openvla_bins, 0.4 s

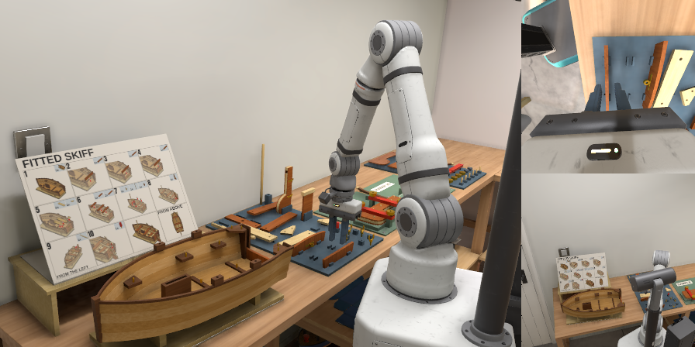R 221 185 1477, -4 95 30, -81 -20 55, 23. Camera 698, 4 -95 -30

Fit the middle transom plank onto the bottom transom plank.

131 139 135 128 140 132 54
